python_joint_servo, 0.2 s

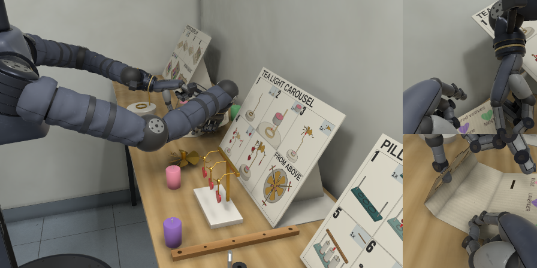R joints 60 8 -46 52 76 -88 -32, 581 -22 795, -41 -2 -91, 32 93 -16, 0, tips 33 78 95, 29 110 121, 5 41 64, -10 38 59, -22 37 55. L joints 63 48 -82 116 5 -41 79, 579 69 880, 46 -33 -82, -77 32 -56, 68, tips 16 8 123, 15 -106 124, 6 -44 74, -10 -40 66, -22 -39 60. Torso joints 606. Base. Camera 155 -1129 1355, 33 85 -42, 93 -38 -2
right.servo_j([1.053, 0.142, -0.801, 0.907, 1.325, -1.538, -0.553])
right.gripper.move(0.000)
right.move_thumb(0.033, 0.078, 0.095)
right.move_index(0.029, 0.110, 0.121)
right.move_middle(0.005, 0.041, 0.064)
right.move_ring(-0.010, 0.038, 0.059)
right.move_little(-0.022, 0.037, 0.055)
left.servo_j([1.103, 0.842, -1.428, 2.029, 0.082, -0.714, 1.371])
left.gripper.move(0.068)
left.move_thumb(0.016, 0.008, 0.123)
left.move_index(0.015, -0.106, 0.124)
left.move_middle(0.006, -0.044, 0.074)
left.move_ring(-0.010, -0.040, 0.066)
left.move_little(-0.022, -0.039, 0.060)
torso.move(0.606)
base.move(0.000, 0.000, 0.000)

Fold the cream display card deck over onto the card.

right.servo_j([1.059, 0.128, -0.828, 0.875, 1.300, -1.551, -0.551])
right.move_thumb(0.033, 0.078, 0.094)
right.move_index(0.025, 0.096, 0.125)
left.servo_j([1.126, 0.877, -1.445, 2.047, 0.153, -0.689, 1.343])
left.gripper.move(0.071)
left.move_thumb(0.015, 0.012, 0.123)
left.move_middle(0.006, -0.043, 0.073)
left.move_ring(-0.010, -0.040, 0.065)
left.move_little(-0.021, -0.039, 0.059)
